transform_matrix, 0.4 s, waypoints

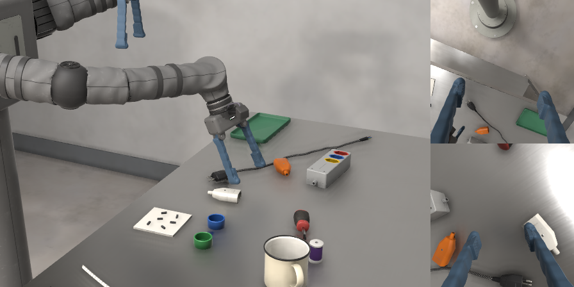R 730 57 62, 39 -1 -92, -48 -86 -19, 76. L 360 208 336, 0 0 -100, -10 100 0, 124. Camera 1081 -1262 689, -29 88 -38, 95 31 -1
right matrix: 0.790 -0.475 0.388 0.730 -0.511 -0.859 -0.011 0.057 0.339 -0.189 -0.922 0.062; gripper: 0.076
left matrix: -0.995 -0.097 0.000 0.360 -0.097 0.995 0.000 0.208 0.000 0.000 -1.000 0.336; gripper: 0.124

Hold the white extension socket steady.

right matrix: 0.842 -0.332 0.425 0.717 -0.381 -0.924 0.034 0.042 0.382 -0.190 -0.905 0.064
